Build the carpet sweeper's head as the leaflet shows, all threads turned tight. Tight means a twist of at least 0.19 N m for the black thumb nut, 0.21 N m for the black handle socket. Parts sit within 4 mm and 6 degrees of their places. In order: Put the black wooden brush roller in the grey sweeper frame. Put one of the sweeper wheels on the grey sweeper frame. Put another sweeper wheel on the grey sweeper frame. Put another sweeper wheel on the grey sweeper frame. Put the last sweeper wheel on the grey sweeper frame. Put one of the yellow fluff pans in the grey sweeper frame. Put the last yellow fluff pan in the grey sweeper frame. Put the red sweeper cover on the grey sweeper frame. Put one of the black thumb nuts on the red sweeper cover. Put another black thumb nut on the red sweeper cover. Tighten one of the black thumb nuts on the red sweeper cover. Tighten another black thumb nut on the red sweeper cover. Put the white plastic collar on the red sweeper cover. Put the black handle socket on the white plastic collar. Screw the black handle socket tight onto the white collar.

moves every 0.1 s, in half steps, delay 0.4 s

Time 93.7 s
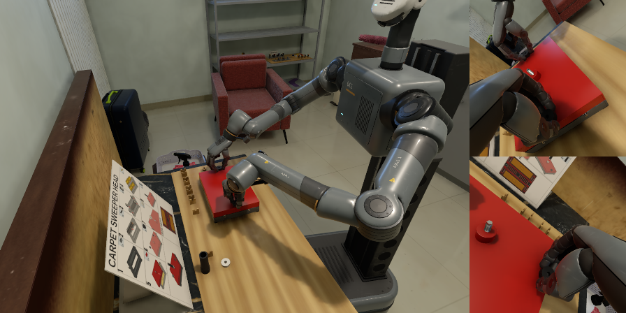C534 R479665479501600499401501486015t517531624i525561624m506563624r487542557e565630545 L496665427499600499513499401015t518469623i525438624m506436625r487458557e569606357

R500498500502534500500t500499500i500501500m500501500 L501498504500534500500t500501500i500499500m500499500
R502498500502466500500t501499500i500502500m500501500e503494537 L502498502498466500500t500501500i500498500m500498500
R502498498502414500500t501498500i500502500m500502500 L502498502498414500500t499501500i500498500m500497500
R504500501500394498500t500498500i500503500m500503500 L504500503500394500500t499502500i500497500m500497500e566516413
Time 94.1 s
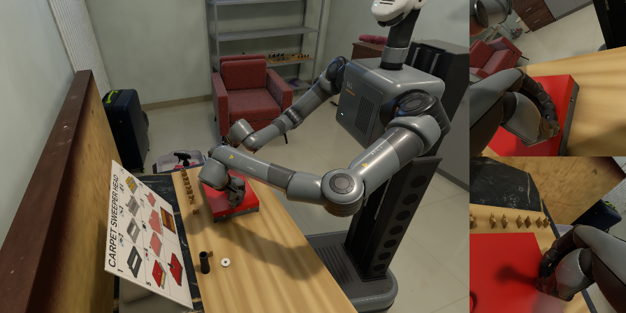C534 R478665479500600499421501562016t516530624i525561625m506564625r487542557e561635525 L496665427499600501438500422016t518470623i525438624m506436625r487458557e555603374

R504500503500392498500t499495500i500505500m500504500r500499503 L502500500502392500500
R504500503500392500500t499496499r500499505 L502500500502394500500t500501499
R502500502500394502500t500498499m500501500r500499505e503448578 L502500500500396500500m500499500r500501502e567520450
R500498502498398502500r500499506 L504500503500398500500t500501500i500499500m500499500r500501505e565542472
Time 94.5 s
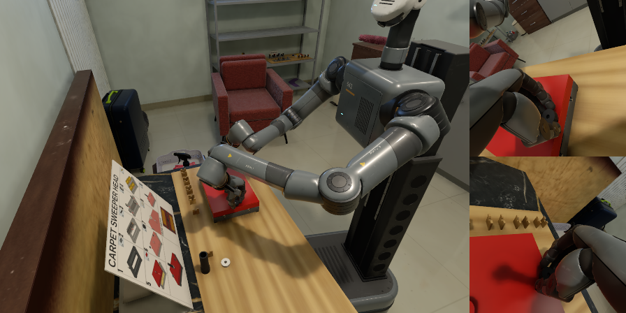C534 R478665479500600500410500543020t517528624i525563625m506565625r487542557e562634533 L496665427499600499456499410020t518472623i525435624m506434625r487458557e560605367

R499500504498400500500t500501500i500501500 L502500502502400502500r500502506
R499500504500398498500r500500503 L500500502502400502500i500498501r500501506
R497500504500398500500r500500502 L498500502500398502500r500500505
R497500504498396500500 L498500502500396502500i500499500
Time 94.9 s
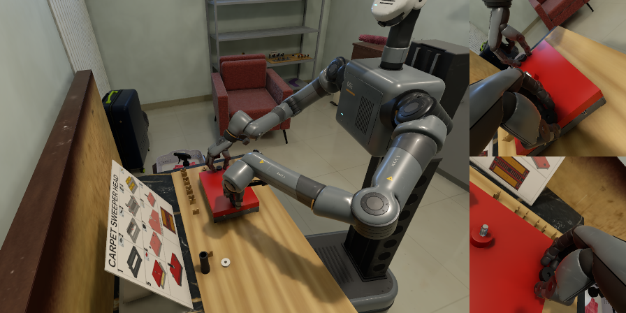C534 R479665479500600501410500457028t517524623i525568625m506569625r487541562e564623554 L496665427501600499542499409024t517474623i525434624m506432625r487459558e577610352

R498500502498396498500 L498500500500394502500r500500502
R500500500498394498500 L498500500498392500500t499500500
R500500500498390500500t500501500i500498500m500498500 L498502500498390500500t499499500i500501500m500502500
R498500500500390500500t500505500i500495500m500494500 L498502500498390500500t500496500i500504500m500505500
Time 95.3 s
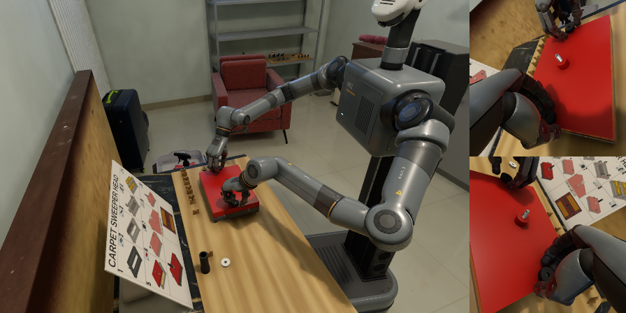C534 R479665479500600501454501411027t517525623i525569625m506569625r487540566e558613557 L496665427501600500588499453026t517475623i525432625m506432625r487460565e583619354

R498500500500392500500 L500500500496392499500m500505500
R500498500500426498500t500504500i499495500m500494500 L502498500496426499500t500496500i500505500m500505500
R502498500502470498500t500499500i500499500m500494500 L502500502496470499500t500497500i500505500m500501500
Rm500494500 L504500501t500501500i500501500m500502499
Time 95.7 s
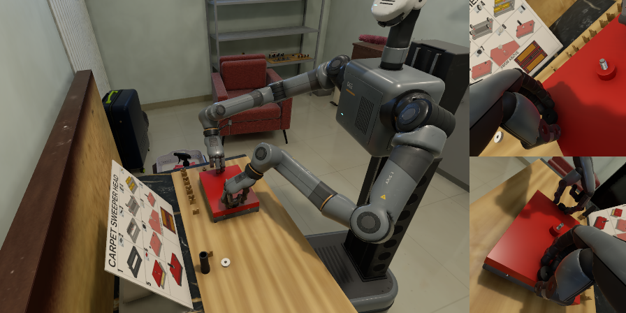C534 R479665480499600499540499408026t517525623i525568625m506568625r487540567e541607539 L496665427500600502592499539025t517474623i525432625m506433625r487460566e581634375

R502500500502498500500t500505499i500496499m500498499r500500499 Lt501496499i500502499m500504498
R500500500t500512497i500494498m500497497r500500497 Lt501490497i500505498m500507497r500500497
Rt500510498i500496499m500498498 Lt501485496i499508498m500508497
R502500500500504500500t500511498i500495499m500496498r500500497 L502500500500502500500r500500497
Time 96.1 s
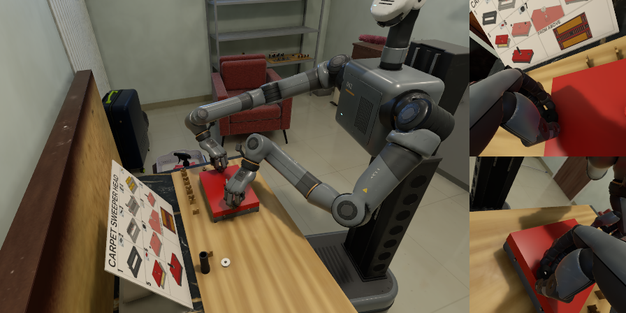C534 R478665480500600499575499433019t517527624i525564625m506561626r487540567e537604529 L495665427500600501567499574018t517471623i525436625m506435625r487460566e578636385

R502500498500540500500t501511497r500500497 L500500500500538500500m500508497r500500497e510492457
R500500498500586500500i500494498r500500497 L500500498500586500500r500500497
R500500498500610500500t502513496m500495498r500500497 L502500498500612500500r500500497
R500500500500616500500t502514496i499493498r500500497 L502500500500618500500r500500497e531456396
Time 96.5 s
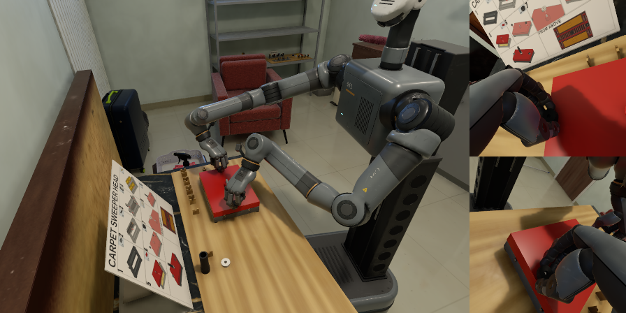C534 R478665480500600499575500434017t517529623i525563625m506561625r487540564e537604529 L496665427500600500567500574016t517469623i525436625m506437624r487460564e578636385

R500498498498614502500t503516495m500494497 L500500500502614500500
R503500496498606502500r500501498e568532558 L502500498502608500500r500499498
R503500496498602500500r500501498e561544532 L502500500502604500500
R501500496500602500500t503515496 L500502500500602498500
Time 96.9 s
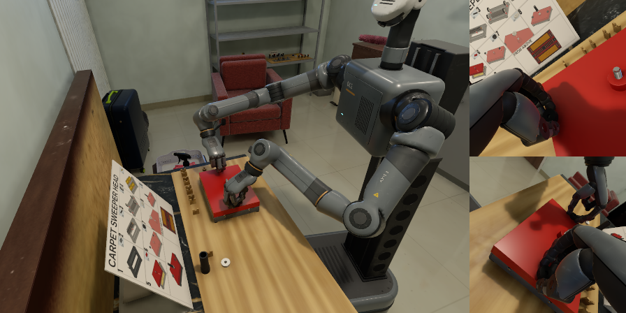C534 R479665480500600501521501402016t516529623i525563624m506561624r487540560e548610548 L496665427500600499598500521016t517469623i525437625m506437624r487460560e584630366

R501500496500602502500 L498500498500602498500m500507498r500499499
R499500496500600502500r500501499e535562468 L498502498502600498500
R499498496500600500500 L498502500502598498500
R499500496502606500500 L498502500500604498500
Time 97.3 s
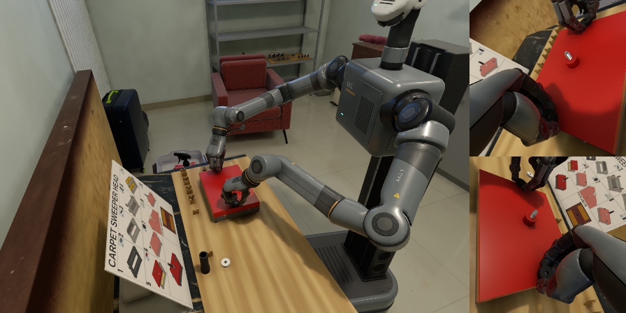C534 R479665480501600500445501416016t516529623i525562624m506561624r487541558e561617557 L496665427500600499583500444015t517470623i525437625m506437624r487459558e582616352

R497500495502614500500 L498502500500614498500
R497498495502618500500 L498502502502618498500
R496498497502616500500t504513497m500495498r500501500e471522390 L500502502500616498500t501488496i500505498m500505498r500499499
R499498496502594500500t502505499i500497499m500498499 L500500502500596498500t500495499i500502499m500502499
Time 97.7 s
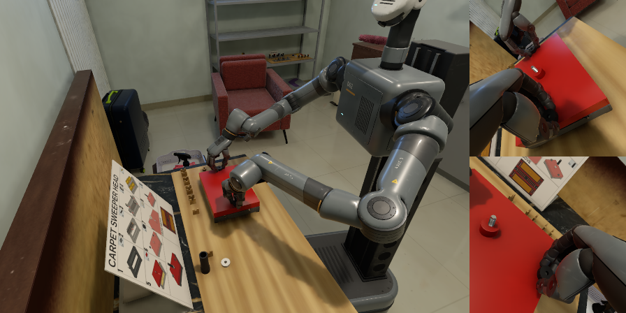C534 R479665479501600499403501476016t516530623i525563625m506561624r487542556e566630547 L496665427499600499523499403016t517470623i525437625m506438625r487458557e570606355

R501498496502562498500t500499500i500501500m500501500r500499500 L502500502498564498500t500501500i500499500m500499500r500501500
R502498498502500498500i500501500r500499500 L502500502498500500500m500499500r500501501
R502500498502436498500t500498500i500501500m500501500e512494563 L502502500498434500500t499501500i500498500m500498500
R502500498502400500500t500497500i500502500m500502500 L504500501498400500500t499501500i500498500m500497500
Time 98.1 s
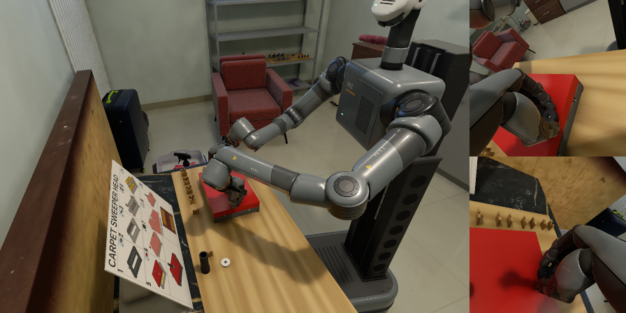C534 R478665479500600498413501549016t516530623i525563625m506561624r486542556e563635531 L496665427499600501451500413016t517470623i525437625m506438625r487458557e559604368

R502500498500392500500t500496500i500503500m500503500 L502500500500392500500t500503500i500496500m500496500
R502500498500392500500t500498500i500503500m500503499 L500502500500392500500t500503500
R502500500500394500500t500499500e506452583 L502502498500394500500
R502500502498396500500 L504502501500396500500t500500499e567530460
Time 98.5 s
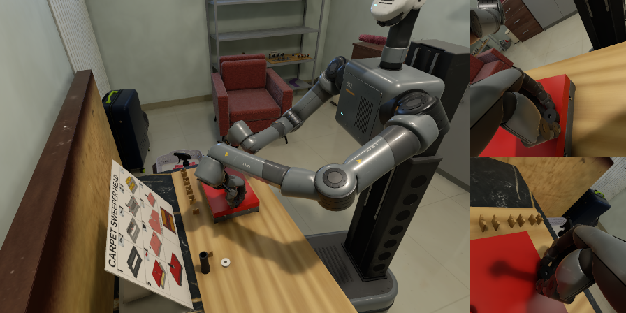C534 R478665479500600499415501552019t516528623i525565625m506563625r487542556e562635530 L495665427499600500448500415019t517472624i525435625m506437625r487458557e558604369

R502500502498398500500m500499500 L502502502500396502500t500499500m500499500e562550484
R499500504498398500500 L500500502500396502500m500498500r500501502
R497502504498398498500 L500500502500396502500
R497502504500396498500e448458484 L498500502500394502500r500501504
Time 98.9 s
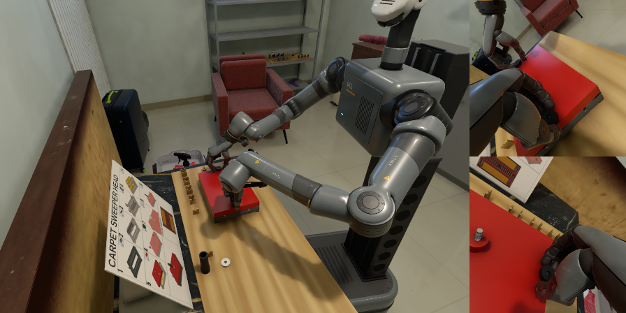C534 R479665479500600501406500465026t516525623i525568625m506567624r487542556e565625553 L496665427500600499533499406026t517476624i525432624m506433625r487458557e576609352

R500502502500394498500i500499500m500499500 L498500500500392502500r500501505
R500502502498392498500 L498500500498390502500r500500506
R500502500498390498500 L498502500498388502500
R500500500500390500500t501505500i499494500m500496500r500498510 L498502502498390502500t500495500i500504500m500505500r500500503
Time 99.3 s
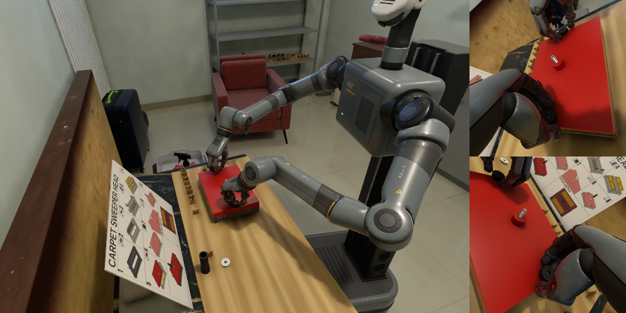C534 R479665479499600500457500410026t516525623i525569625m506567624r487542556e556613556 L496665427501600500589499455026t517475624i525432625m506431625r487459559e584622356

R500500500500390500500m500501500 L498500500496390499500
R498500500500414500500t501505500i499494500m500501500 L500500500496414499500t500495500i500505500m500505500
R498500500502458500500t500499500i499494500 L502498500496456499500t500501500i500505500m500505500
Ri499494500 Li500505500m500501500
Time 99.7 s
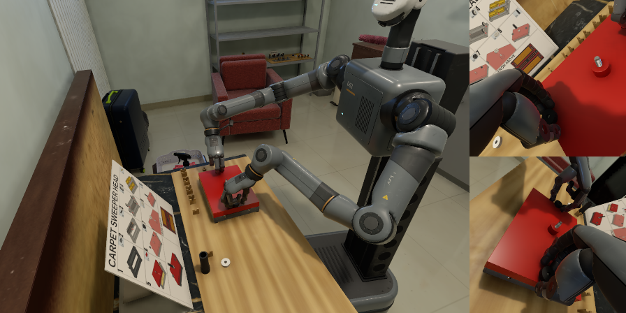C534 R479665480500600499535499406025t516525623i525567625m506566624r487542557e543608540 L496665427500600502594499534026t517474624i525432625m506431625r487459565e582634374

Rt500506499i500497499m500498500 L504500501t500496499i500501500m500503499
Rt500514497i500496498m500495499r500500498 L502500500500500500500t501489497i500503498m500505497r500500498
R498500500500500500500t501519495i500494497m500493498r500500497 Lt501484495i500506497m500507496r500500497
R500500498t501516495 Lt501487497m500507497
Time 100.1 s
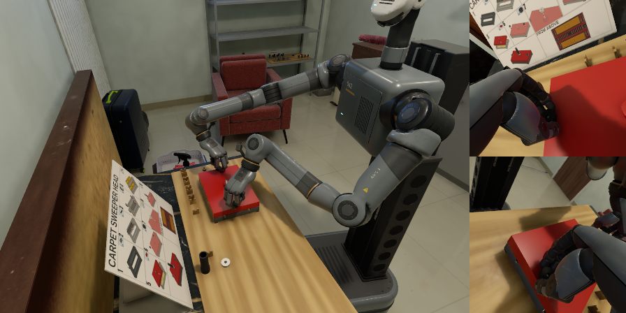C534 R479665480500600499575499434020t518527624i525561625m506566624r487540566e537604529 L495665427500600501567499574019t517472624i525437625m506436626r487460566e578636386

R501500496500526500500t502522492i499489496m500491496r500500497 L500498498500526500500t502483495i499508498m500509497r500500497e504494468
R501500496500574500500t503528489i499486495m500488495r500500497 L500498498500572500500t502480494i499509497m500510496r500500497
R503500496500606500500 L502500498500606500500t502480493m500511496
R502500498500616502500t503529488i499486494m500486494r500500497e571526606 L502500500500616500500t502478492i499510496m500511495r500500497e533460394
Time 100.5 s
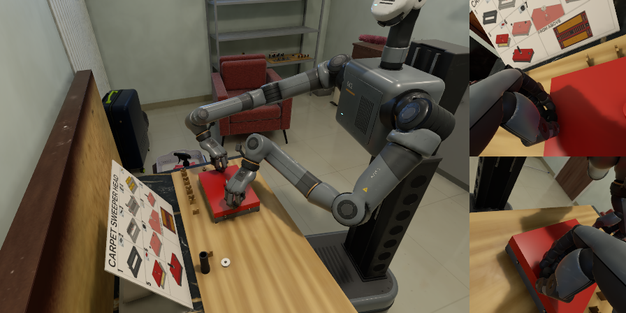C534 R479665480500600499575499434015t517530623i525560625m506564624r487540564e537604529 L496665427500600501567499574016t517469623i525438624m506436624r487460564e578636386

R500500500500616502500i499486495m500485494 L502500500500616500500t503475491i499512496m500513495
R500500500500612500500r500501497e568528566 L500500498502612500500t503473489i499513495m500515493r500499497
R500500500500608500500e566546537 L500500498502608500500t503471488i499514495
R500500502500606500500 L498500498502606500500
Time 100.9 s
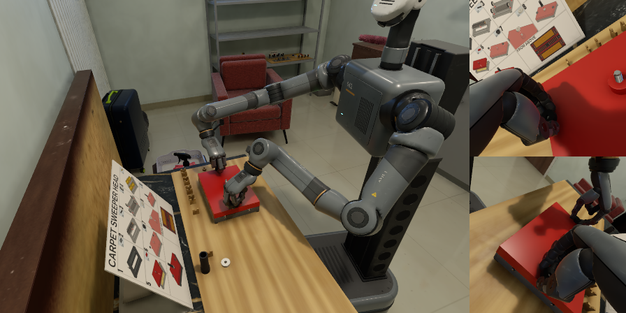C534 R479665479500600500538500408013t517532623i524558624m506564624r487540561e544609541 L496665427501600500593499537015t517469623i525438624m506436624r487460561e582634373

R499500504500606502500t505528489m500483493r500501499e550554496 L498500498502604498500r500499499
R497500504500604502500 L496500497500602498500
R497500504500604502500 L496500497500602500500
R497500504502608500500 L498500498500606500500
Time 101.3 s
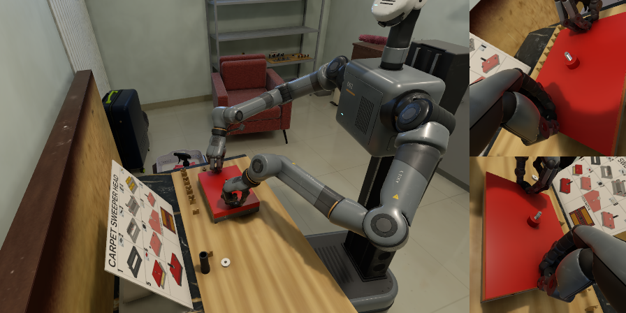C534 R479665479501600500449501414012t516533623i524557624m506565624r487541558e560618556 L496665427500600499585500447014t517468623i525438624m506436624r487459558e583618353

R495500503502614500500 L498500498500612498500
R496500501502618500500 L498500498500618498500
R498500502502616500500t503525490i499488495m500485493r500501499e472522395 L500500498500618498500t502475490i499513496m500514494r500499499
R500500502502596500500t501512496i500495498m500493497r500501500 L500500500500598498500t501488497i500506499m500507498
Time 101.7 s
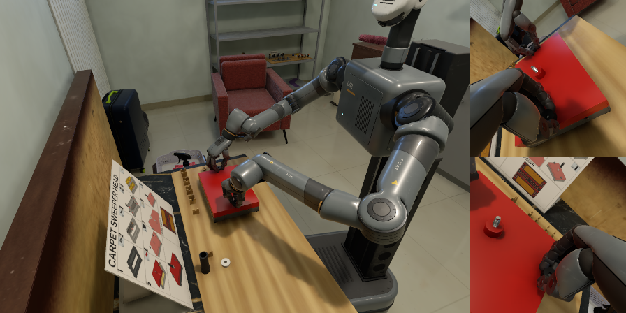C534 R479665478500600499407500464011t517533623i524557624m506565624r487542557e566627551 L496665427499600499534500406014t517468623i525438624m506436624r487458557e574608353

R500500500502566500500t500499500i500501500m500501500r500499500 L502500502498568498500t501500500i500499500m500499500r500501500
R502500498500506500500i500501500r500499501 L502500502498506500500t500501500i500499500r500501501
R504500499500438500500t500499500i500502500m500501500 L502502500498438500500t500501500i500498500m500498500
R504500501500400500500t500498500i500502500m500501500e525488601 L504502501500400500500t500501500i500498500m500498500
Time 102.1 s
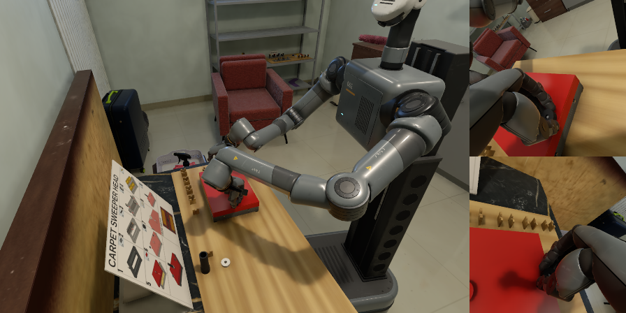C534 R478665479500600499417500555011t517533623i524557624m506564624r486542556e562636526 L495665427499600501444500417014t517468623i525438624m506436624r486457556e556603372

R504500501500388500500t500496500i500504500m500503500 L502502498500390500500t500502499i500495500m500496500
R504500501500388500500t499494500i501509500m500506500r500499504 L500502500500390500500t500502499m500496500
R502500500498392500500t499494500m500504500r500499505 L500502500500392500500i500496500
R502500500498394500500t499496500m500500499r500499506 L502502502502394502500t500501500i500497500m500498500e567530458
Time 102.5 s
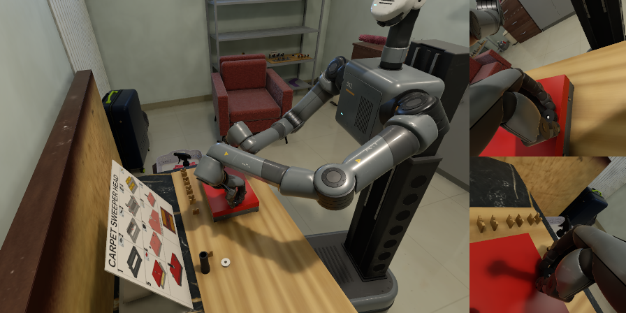C534 R478665479500600500411500546016t518531623i525560625m506567625r487542557e564635533 L496665427499600500454499411019t517471624i525437624m506434625r487458557e561606366

R502500500498396500500t499499500i500503500m500498500r500500505 L502502502502398502500e565548480
R502502502498396500500t500501500m500498500r500500504 L500500502502398502500
R499502504498396500500 L500500502502396502500
R499502504498394500500t500501500m500499500 L499500504502394502500m500501500
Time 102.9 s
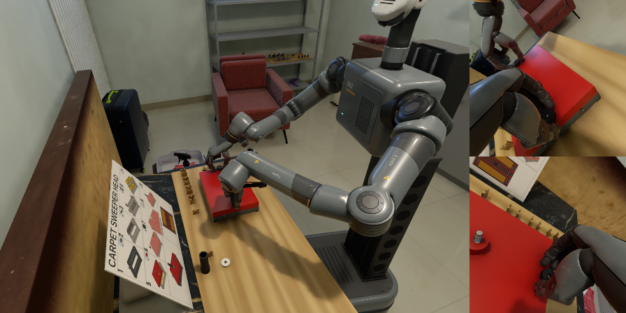C534 R479665479500600501403501477028t517525623i525567624m506571625r487541561e566630547 L496665427500600499522499403025t517473623i525433624m506430624r487458557e572608354

R500502502498392500500t500502500 L499500504500390502500t500501500i500501500m500502500r500500501
R500502500498390500500t500509498i500496499m500496498r500500499 L498500502500388502500t500498501i500498501m500504501r500502510
R500502500498388498500t501519495i499491498m500491497r500500497 L498500502500388502500t500497501m500504501
R500500500498406498500t503528490i499486497m500487495 L498500502500404502500m500505500
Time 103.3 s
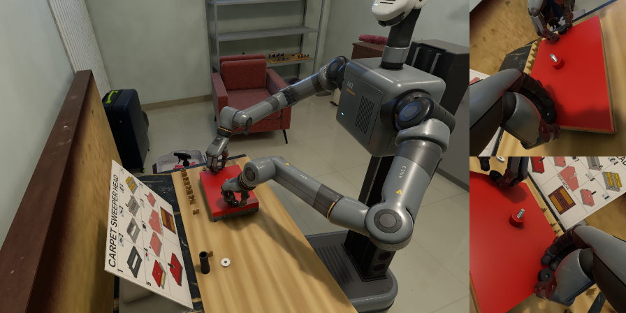C534 R479665480500600501454501411029t517524623i526570624m506569624r487540566e557614556 L496665427501600500588499452027t517473623i526431624m506429624r487458557e585623356

R499498496498448500500t502527490i499489497r500500497 L500500502500446502500t500496500i500499500m500506500
Rt502525490i499490497m500489496r500500497 Lt500495500m500501500
Rt502525490i499489497m500488496 L502500498t500495500
Rr500500497 Lt500497499i500503500m500504499
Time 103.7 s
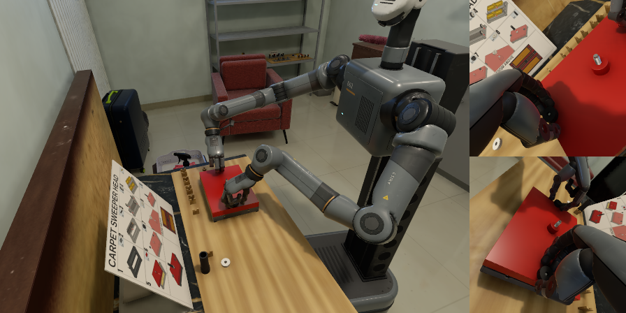C534 R479666481500600500532500405017t518530622i525564623m506564623r487540564e544608542 L496665428500600501595499530024t517472624i526429625m506433625r487460566e583634373

Lt501487495i499509498m500511496r500500498
Rr500501497 Lt503476490i499514496m500516493r500500497
Lt504472488i499513496m500517492r500500497
R500498498500502500500 L500500502500502500500t504472488r500500497
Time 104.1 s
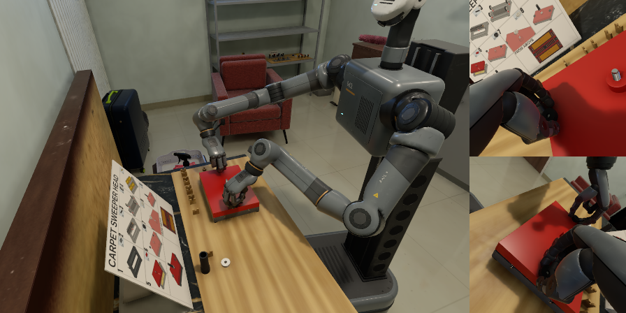C534 R479666480500600499545499411015t518532622i525563623m506563623r487540561e543608540 L496665427500600500590500544021t517469624i526429625m506434626r487460567e582635375

R500498498500534500500r500501499 L500500500500534500500t503474489m500516493r500500497
R500500498500574500500 L498500500500574500500r500500497e515470432
R501498496500598502500 L500500498500596500500t503473489m500516493r500500497
R501498496500602502500 L502500500500602500500r500500497
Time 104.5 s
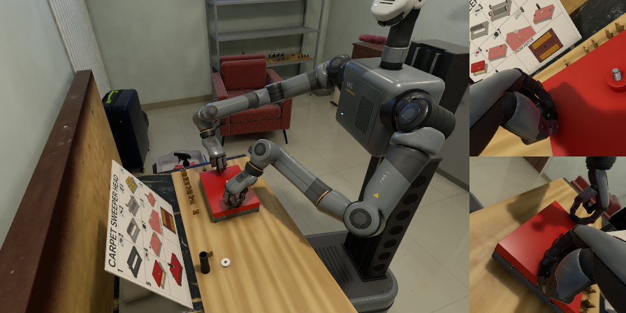C534 R479666480500600499544499410015t518532622i525563624m506563623r487541558e543608540 L496665427500600500590500544014t517466623i525434624m506437625r487460564e583635375

R500500498500602500500 L500500502502604498500t501475489
R501500496500602500500 L500500502502604498500t499475489r500499498
R501498496500602502500e547546507 L500500502502602500500m500514494
R501498494498602502500 L500500500500602500500t498478491i499510498m500513495r500499498
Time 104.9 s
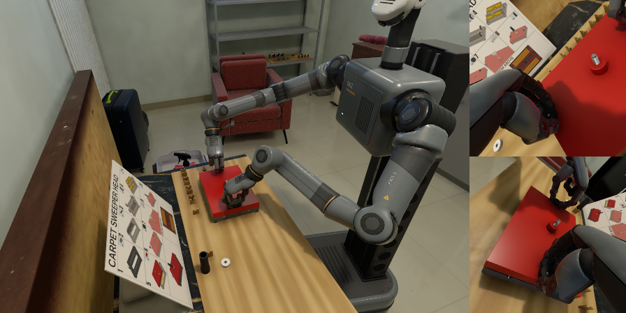C534 R479665480500600500491500400015t517531622i525562623m506563623r487542557e554612554 L496665427500600499600500491013t519466623i525434624m506437624r487460560e586627360

R501498494500604502500 L500502500500602498500t497480492i499508498m500511495r500499499
R499498494500600502500 L500500500502600498500t497478491i499510498m500512495r500499499
R499498494500568502500 L504500503502570498500t497474489i499512497m500513494r500498499
R499498496500530502500 L504500503502530498500t497473488i499513496
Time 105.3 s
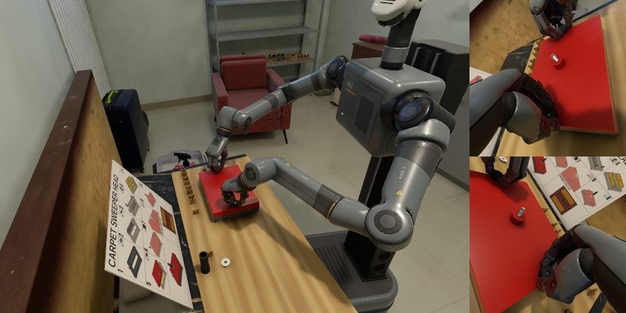C534 R479665480501600500425501433015t517532622i525562623m506563623r487542557e564620556 L496665426500600499566500425013t520466623i525434624m506438624r487459558e579612352

hold
hold
R498498498502532500500t505526490i499491497m500487494r500501499
R498498498500566500500
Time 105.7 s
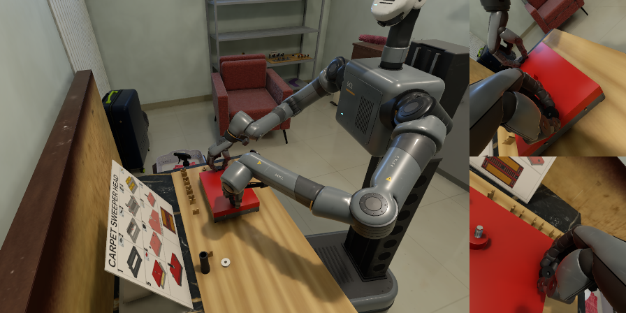C534 R479665479500600499401500486015t516531622i525562623m506564623r487542557e566629548 L495665426499600500514500401013t521466623i525433624m506439624r486457556e571607355

R496498497500582500500
R496498497502578500500e477516428 Lt495474488
R499498496502548500500
R500498498500518500500t508526490i499492497m500486494 L504500503498502500500
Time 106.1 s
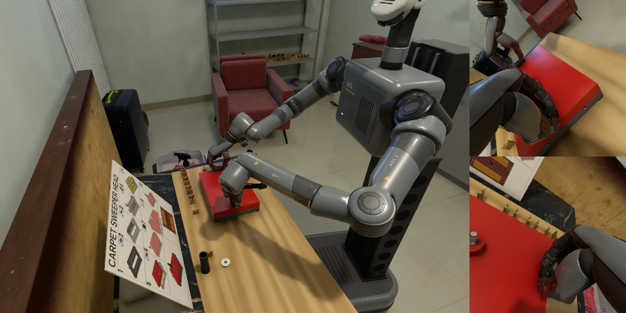C534 R479665479500600500400500503015t516532622i525562623m506564624r486543556e565632542 L495665426499600501513501401013t521466623i525433624m506439624r486457556e571608355

hold
R500498498
R500498498500506500500
R498498498500540500500 Lt494474488
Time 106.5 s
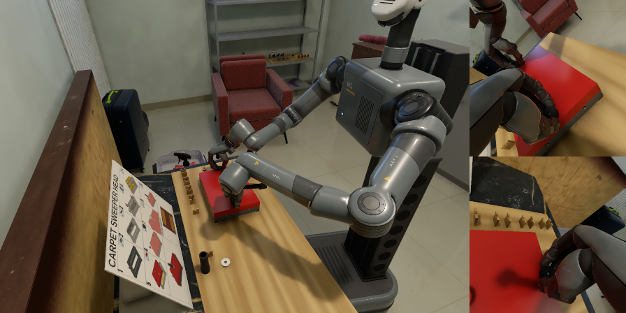C534 R478665479500600500411500545015t514532622i525561623m506565624r486543556e562634533 L495665426499600501513501401013t520466623i525433624m506439624r486457556e571608355

R498498500500568500500
R498498498502552500500
R500498498
R500498500500504500500t507524490m500484493
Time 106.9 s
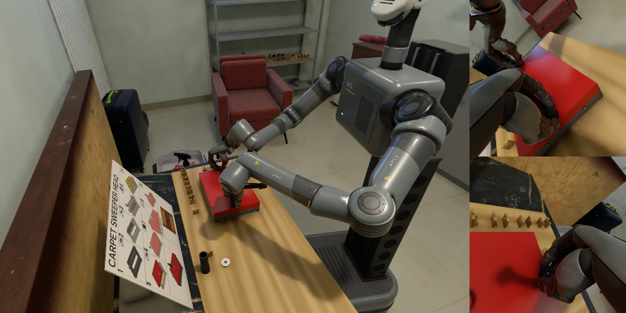C534 R478665479500600499414501550015t516532622i525562623m506565624r486543556e562635529 L495665426499600500513500401013t520466623i525433624m506439624r486457556e571607355

hold
Rt506518494i499493498m500488495
R500498500500496500500t502506498i500498499m500496498
R500498500500490500500t500499500i500501500m500501500
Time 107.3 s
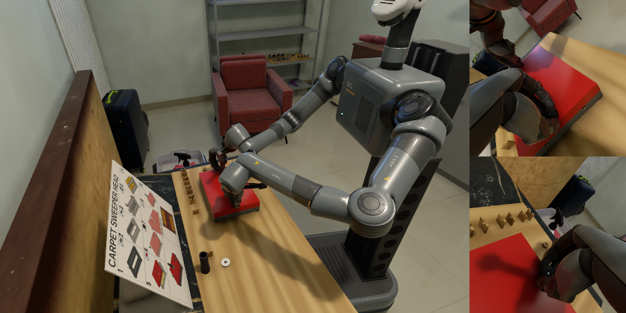C534 R478665479500600500432500573014t516533622i525562623m506565624r486543556e560635522 L495665426499600500513500401013t519466623i525433624m506439624r486457556e571608355

R502498500500488500500t500499500i500502500m500501500 Lt494474489
R502498500500488500500t500499500i500502500m500501500
R502500500500486500500t500498500i500502500m500502500
R500500500500480500500i500502500e501496525
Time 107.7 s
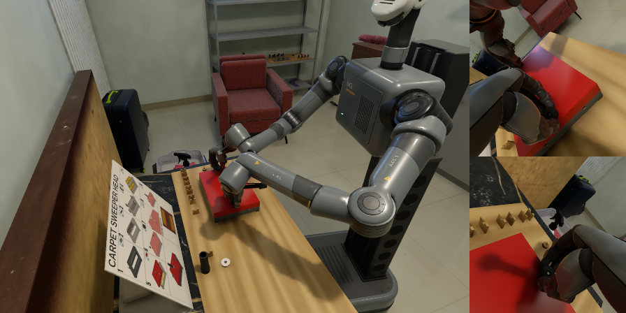C534 R478665479500600500431500572015t516532622i525562623m506566624r486543556e560635523 L496665426499600500513500401013t519466623i525434624m506439624r486457556e571608355

R502500502500454500500i500501500
R502500502500424500500t501497500r500499503
R504500503498408500500t501497501i500501501m500499501r500497506
R503498505498404500500r500498506e519470589
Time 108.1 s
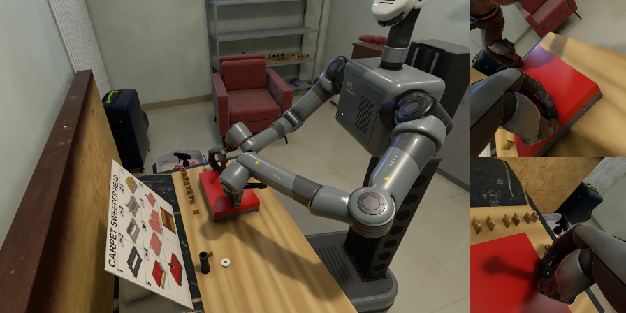C534 R478665479500600500423500563021t515529623i525565623m506569624r486543556e561635527 L496665426499600500513500401013t518466623i525434624m506439624r486457556e571608355

R503500505500404500500i500501500m500499500r500499505
R504500503500406500500t501502500i500499500m500497500r500500505
R504500503498406500500t500505500i500496500m500495500
R501500504498412500500i500497500m500495500
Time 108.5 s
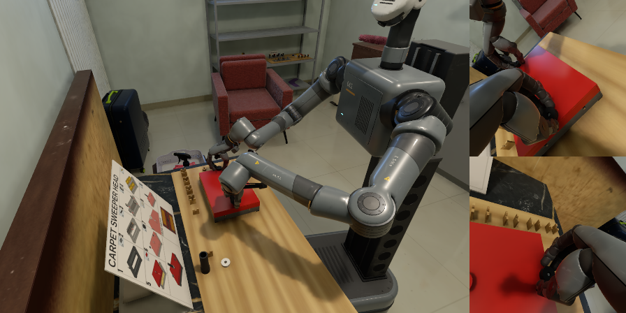C534 R479665479500600500401500512025t516526623i525566624m506569625r487541560e565631544 L496665427499600500513500401014t517467623i525434624m506439624r486457556e571608355

R499500504498444502500i500496500m500499500
Rt500504499i500499500m500497499
R502500502498496500500t501516495i499493498m500492496r500500498
Rt503526490i499488496m500486494r500500497
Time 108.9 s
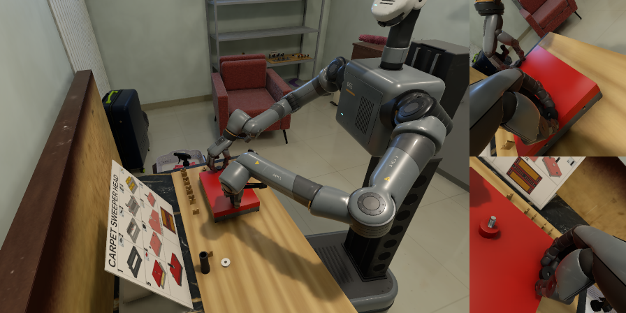C534 R479665479500600501412501453021t517528623i525566624m506566625r487541566e565623554 L496665427499600500513500401013t517466623i525434624m506438624r486457556e571608355

Rt503528488i499486495m500485493
Ri499486495m500485494r500500497
R500498500500506500500t503527489i499486495r500500497
R498498498500530500500
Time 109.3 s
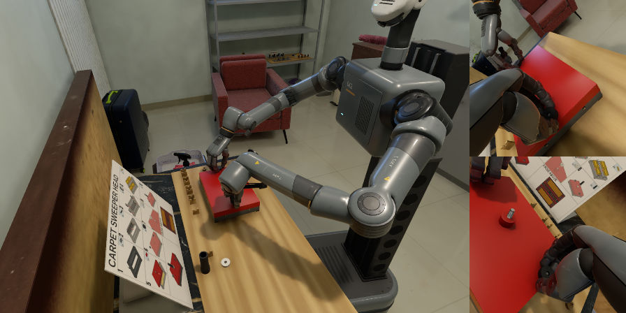C534 R479665480499600500427499432016t517531623i525563624m506564624r487541565e563619558 L496665427499600500513500401014t517467623i525434624m506439624r486457556e571608355

R498498498500556500500m500485493r500500497
R498498498500570500500
R498500500500572500500e504536460
R498498500500572500500t509528489i499488496m500484493r500501498
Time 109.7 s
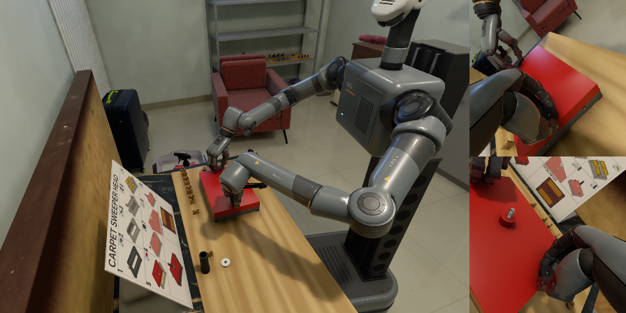C534 R479665480500600499425499433014t517532623i525563624m506564624r487541562e563619557 L496665427499600500513500401014t517467623i525434624m506439624r486457556e571608355

R498498502502568500500
R500498502502544500500
R500498502t512529488r500501499
hold
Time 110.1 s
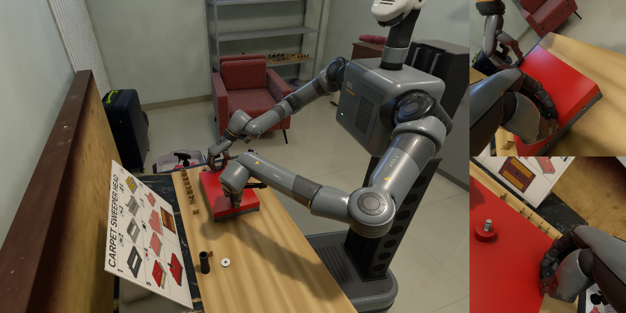C534 R479665479500600499402500480014t512532622i525561624m506564625r487541559e566628549 L496665427499600500513500401013t517466623i525434624m506438625r486457556e571608355

Rt506528488i499493497m500483492
hold
hold
R498498502500522500500
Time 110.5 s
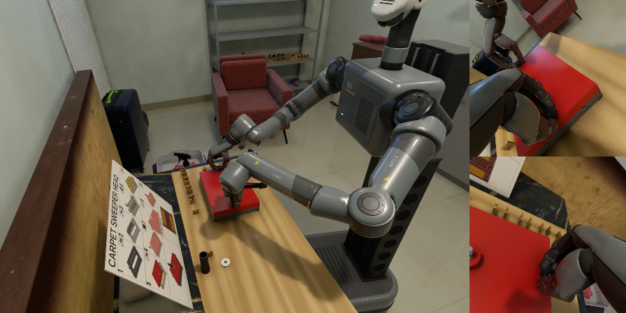C534 R479665479500600500400500505012t517532623i525558623m506564625r487542557e565631544 L496665427499600500513501401013t517466623i525433624m506438625r486457556e571608356

R498498500500544500500
R498498500500552500500
R500498500500550500500
R500498502500532500500t503526489i500494499m500480492e489502475
